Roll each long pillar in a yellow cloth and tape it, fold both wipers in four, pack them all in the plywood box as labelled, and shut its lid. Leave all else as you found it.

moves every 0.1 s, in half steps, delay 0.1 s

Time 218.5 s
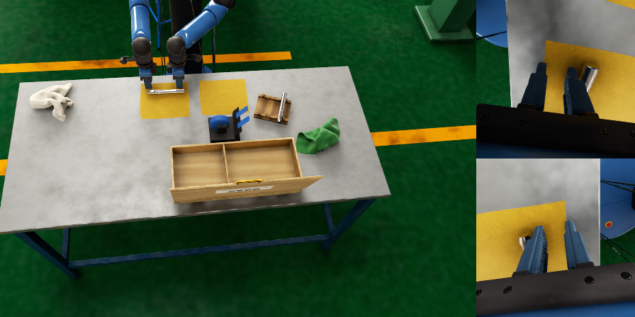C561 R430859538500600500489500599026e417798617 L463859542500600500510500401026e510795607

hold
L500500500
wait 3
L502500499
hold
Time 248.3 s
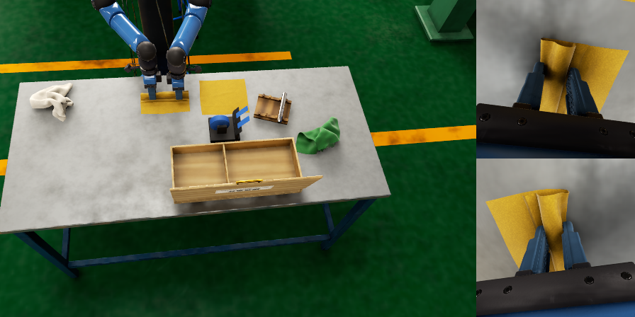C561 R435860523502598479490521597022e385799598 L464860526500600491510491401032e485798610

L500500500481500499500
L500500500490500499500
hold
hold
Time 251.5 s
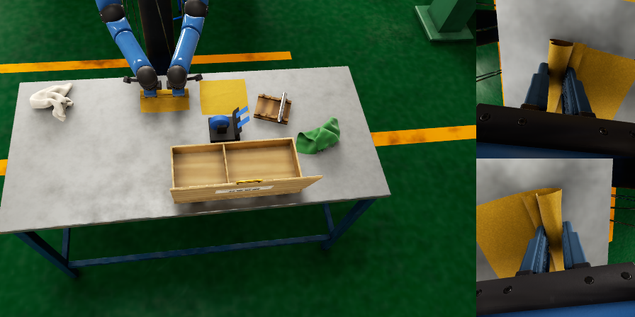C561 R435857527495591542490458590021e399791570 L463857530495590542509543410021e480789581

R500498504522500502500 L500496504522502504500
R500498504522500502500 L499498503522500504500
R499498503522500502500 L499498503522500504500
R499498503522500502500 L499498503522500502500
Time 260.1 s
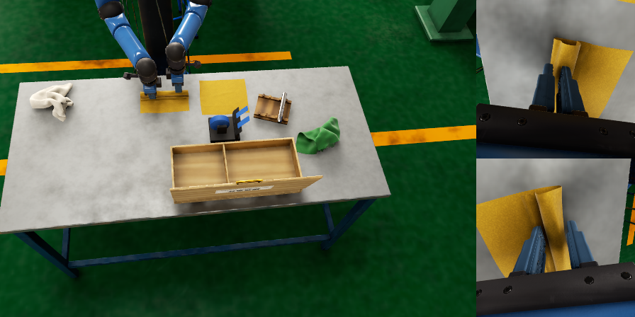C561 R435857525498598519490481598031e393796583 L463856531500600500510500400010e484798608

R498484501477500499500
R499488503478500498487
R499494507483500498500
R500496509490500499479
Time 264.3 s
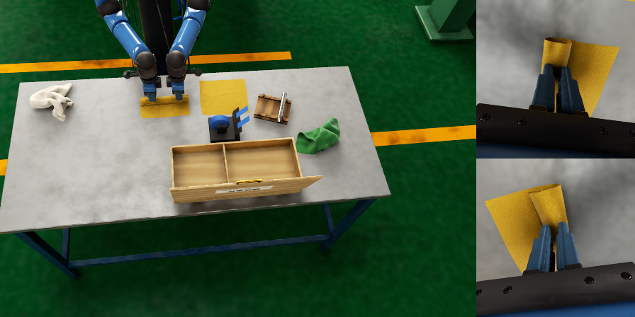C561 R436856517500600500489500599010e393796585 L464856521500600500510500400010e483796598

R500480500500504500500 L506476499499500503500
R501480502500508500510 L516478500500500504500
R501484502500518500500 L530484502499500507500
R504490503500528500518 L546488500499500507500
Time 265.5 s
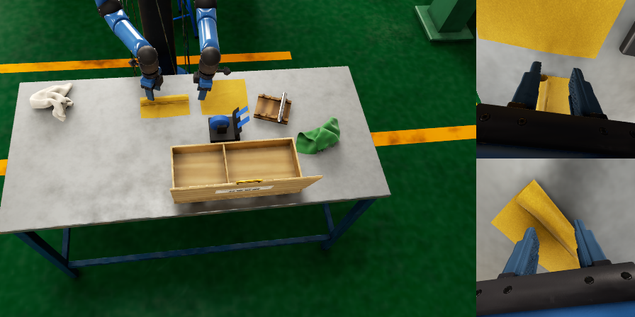C561 R438850519500600500541500591048e393796585 L490847518482598498510500400053e491796598

R509500504500532500500 L504498498500500504500
R512500505500532500506 L500498500
R512500505500532500500
R512500505500532500505
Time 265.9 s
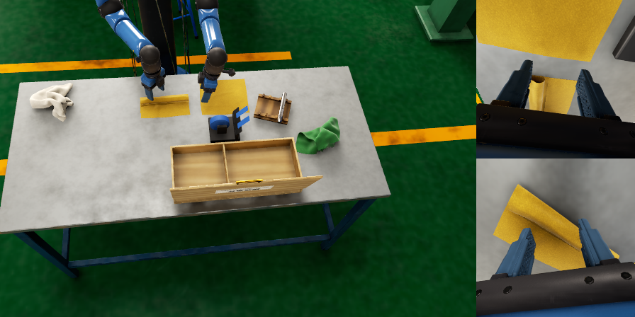C561 R441850520500600500562500578059e394796585 L491846518479598498510500400059e491796598

R512500505500530500500
R514502504500530500505
R514502504500532500500
R514500504499532498503
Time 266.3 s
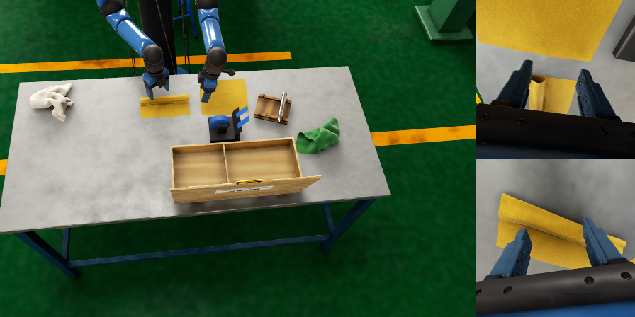C561 R443851521499600500579501561069e395796584 L491846518479598498510500400059e491796598

R513500502499532498500
R514502504500532500500
R515504503500532500500
R515506503502530499505
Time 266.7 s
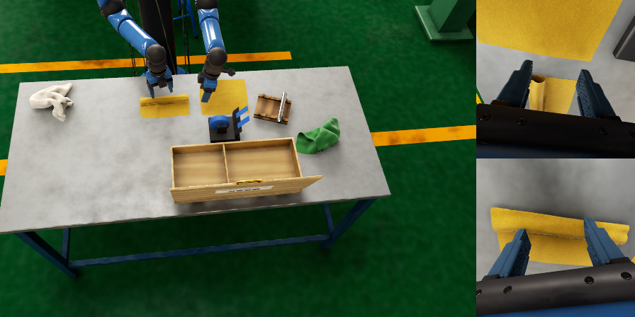C561 R446851522500600499592501539072e396796584 L491846518479598498510500400059e491796598

R514508504502530499500
R515508506500530500500
R512508505500526500500
R508504502499518498500
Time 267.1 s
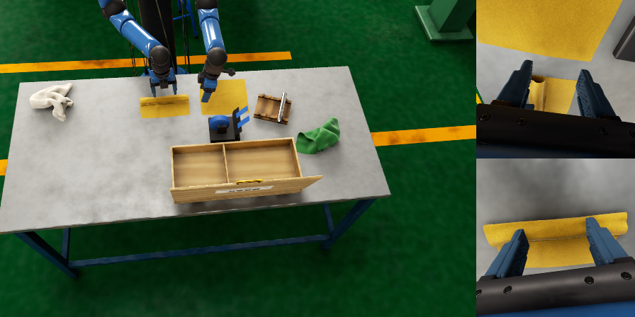C561 R450853523500600500598500517077e398795583 L491847518479598498510500400059e491796598

R505502502
R503500501500502500500
R500500500
hold
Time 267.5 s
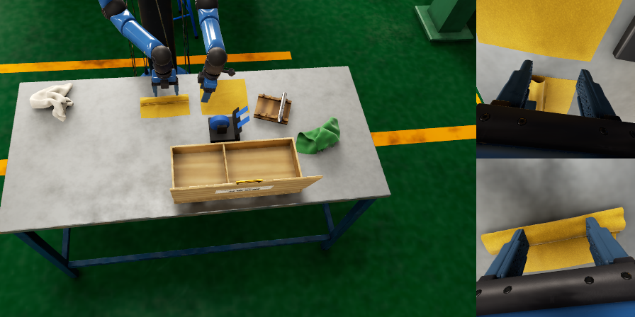C561 R451854523500600500599500511077e398795583 L491846518479598498510500400059e491796598

hold
R498504505
R498508508
R498508505
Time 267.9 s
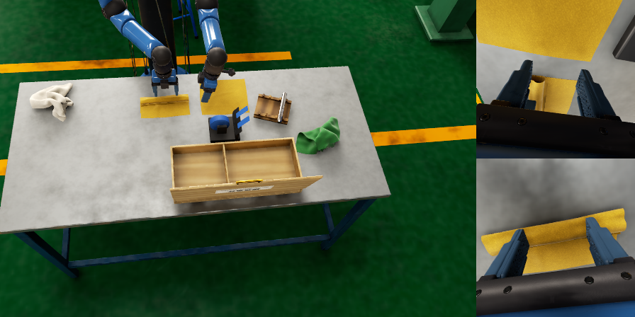C561 R450855524500600500599500512077e397796584 L491847518479598498510500400059e491796598

R499508503
R501508502
R500506500
R500502496
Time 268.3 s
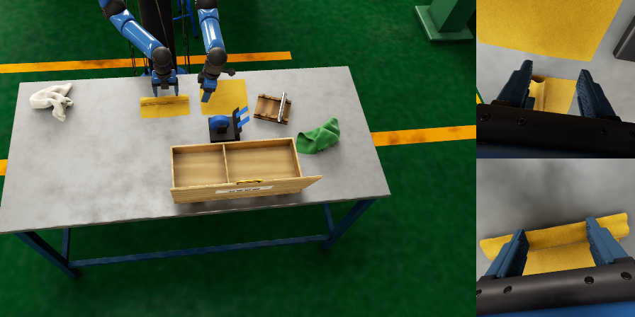C561 R450856524500600500599500512077e397796584 L491846518479598498510500400059e491796598

R499500494
R501502490
R502502487
R501502486
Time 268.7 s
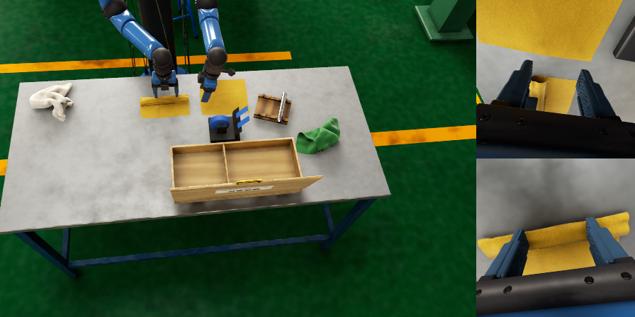C561 R451856522500600500599500511077e398795582 L491846518479598498510500400059e491796598

R500502484
R501502486
R501502486
R501502486
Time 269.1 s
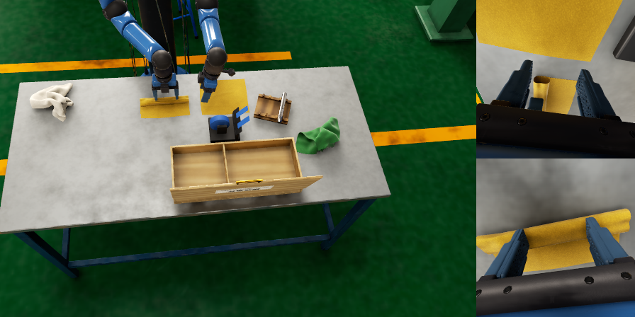C561 R451856519500600500599500512077e400794580 L491846518479598498510500400059e491796598

R500502484
R502502483
R502502483
R503502485
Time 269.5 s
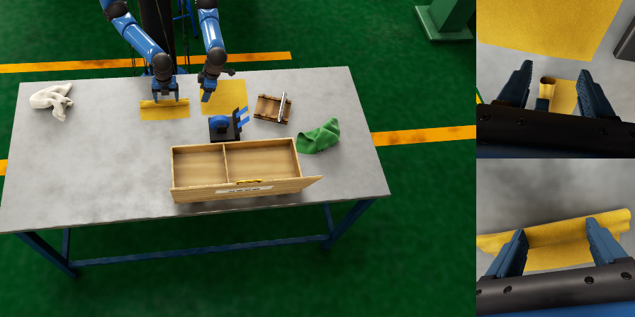C561 R451856516500600500599500511077e401793578 L491846518479598498510500400059e491796598

R501502486
R501502486
R500502484
R500504484
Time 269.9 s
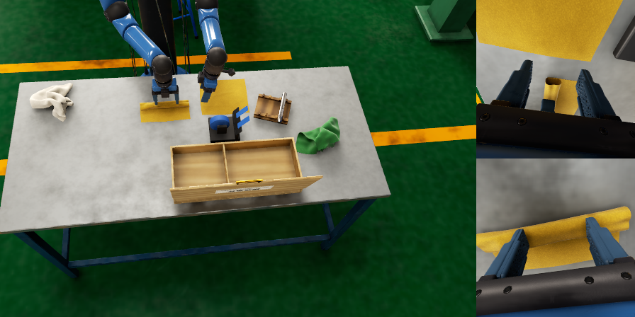C561 R452856512500600500599500512077e402792575 L491846518479598498510500400059e491796598

R501504486
R501502488
R500502491
R502504495
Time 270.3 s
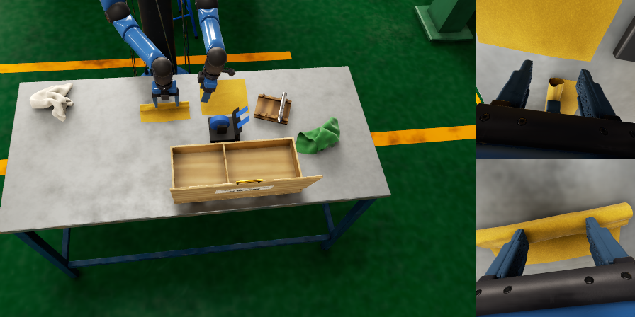C561 R452856510500600500599500511077e403792573 L491846518479598498510500400059e491796598

hold
hold
hold
R498496501
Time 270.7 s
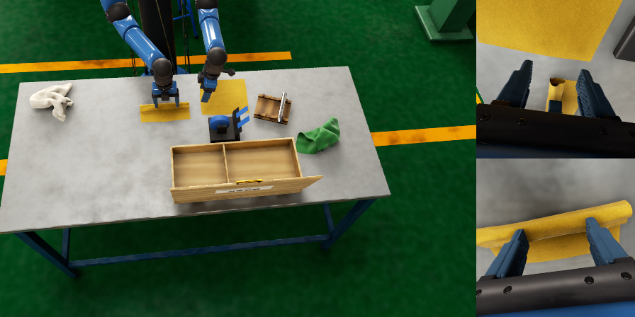C561 R452856509500600500599500511077e404791573 L491846518479598498510500400059e491796598

R499490503
R499486510
R499488519
R499498523
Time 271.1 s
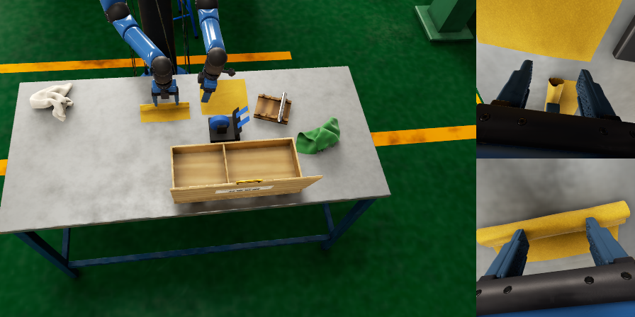C561 R452854511500600500599500512077e402792575 L491847518479598498510500400059e491796598

R497506524
R499508514
R500510504
R500508500
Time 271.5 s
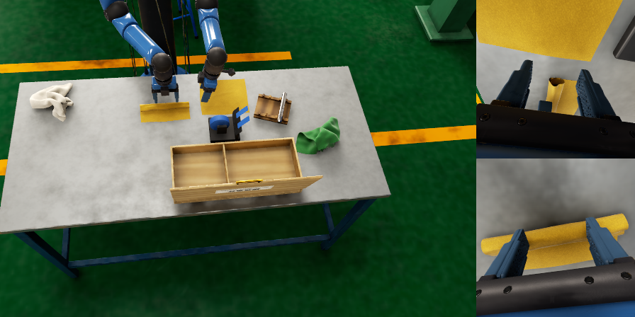C561 R451855515500600500599500512077e401793577 L491846518479598498510500400059e491796598

R500506500
R501504497
R501500493
R501500488
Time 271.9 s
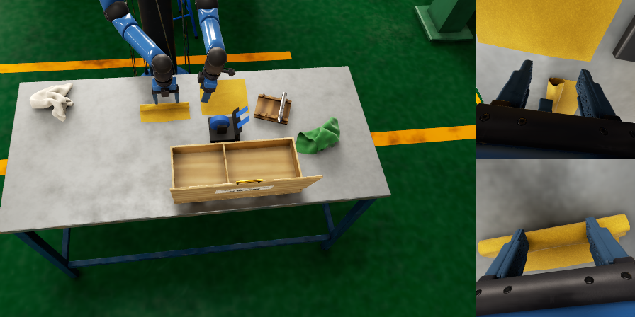C561 R451856514500600500599500512077e402793577 L491846518479598498510500400059e491796598

R501502486
R502502483
R502502483
R500502484
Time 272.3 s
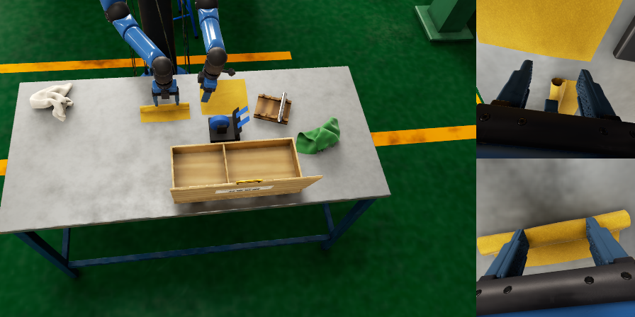C561 R452856511500600500599500512077e403792574 L491846518479598498510500400059e491796598

R500502484
R500502484
R501502486
R501500486
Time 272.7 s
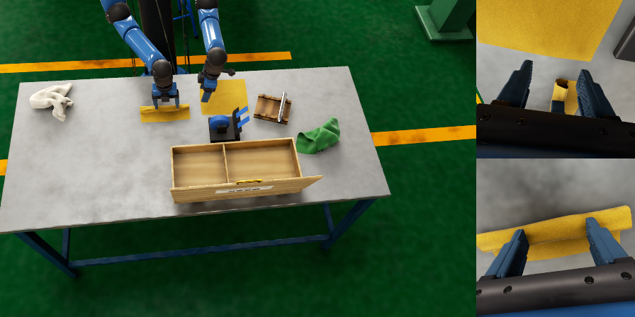C561 R452856507500600500599500512077e404791571 L491846518479598498510500400059e491796598

R502500483
R502502483
R500500484
R500500484
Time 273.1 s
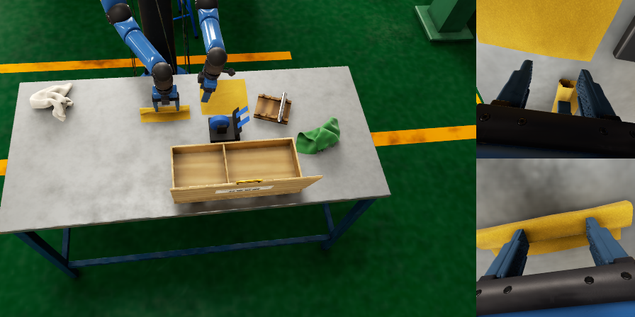C561 R453856504500600500599500512077e406789568 L491846518479598498510500400059e491796598

R502500483
R502502487
R502502492
R500500496
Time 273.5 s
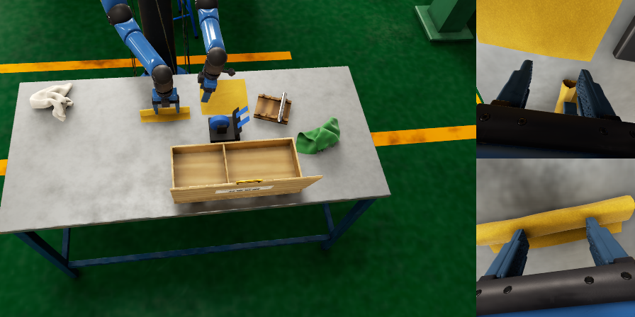C561 R453856501500600500599500512077e407788566 L491846518479598498510500400059e491796598

hold
hold
hold
R501496502
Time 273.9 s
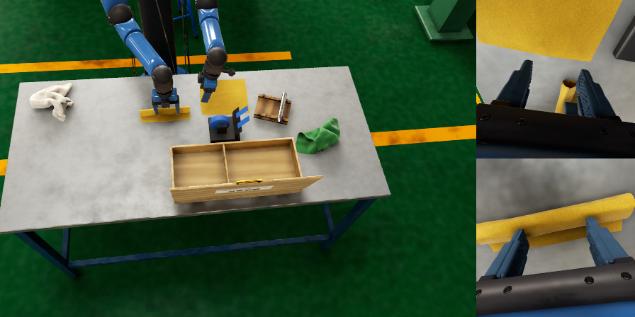C561 R453856501500600500599500511077e407787566 L491846518479598498510500400059e491796598

R501490502
R500488504
R499492510
R498494517
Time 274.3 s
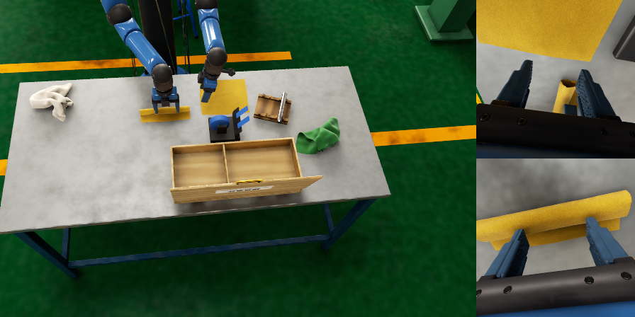C561 R453854502500600500599500512077e406788567 L491847518479598498510500400059e491796598

R496496522
R497498524
R499502523
R497504520
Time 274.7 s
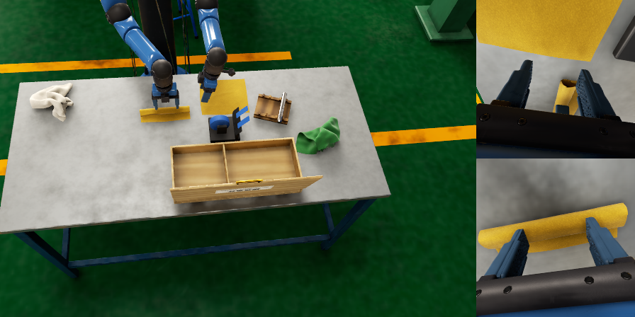C561 R452854507500600500599500512077e405790571 L491846518479598498510500400059e491796598

R498504513
R499508507
R501510502
R500508500
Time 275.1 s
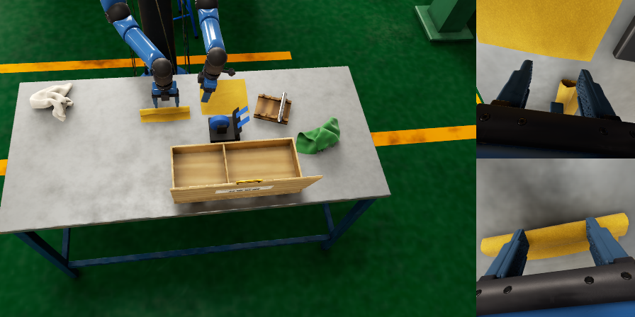C561 R452855509500600500599500512077e404791572 L491846518479598498510500400059e491796598

R500506500
R501502497
R501500493
R501500488
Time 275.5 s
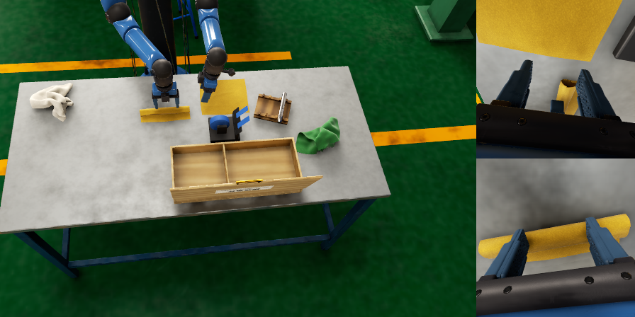C561 R452856508500600500599500512077e404791572 L491846518479598498510500400059e491796598

R501500486
R502500483
R500502484
R501502486
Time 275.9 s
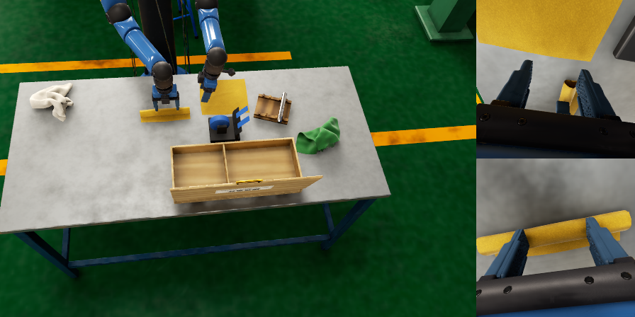C561 R453856505500600500599500512077e406789569 L491846518479598498510500400059e491796598

R501502486
R500502484
R500502484
R502502483
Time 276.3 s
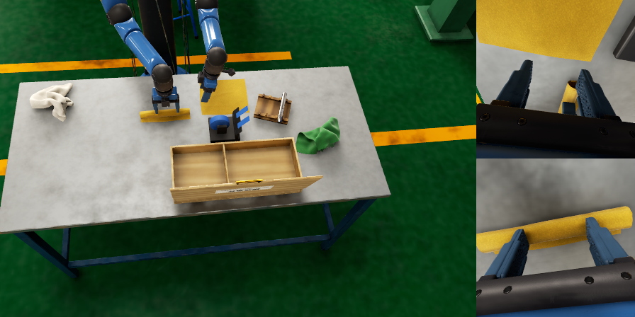C561 R453856501500600500599500512077e407788566 L491846518479598498510500400059e491796598

R502502483
R500502484
R501502486
R501502486
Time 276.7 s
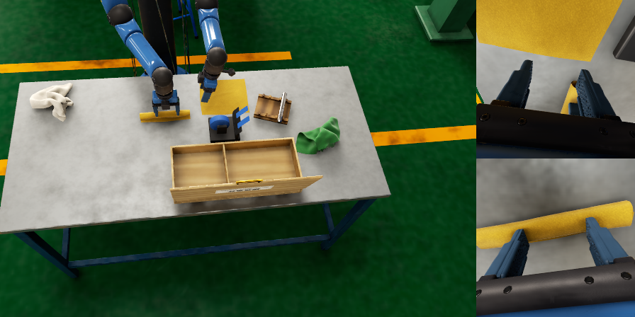C561 R453856498500600500599500512077e408786563 L491846518479598498510500400059e491796598

R500502484
R501502486
R501502490
hold
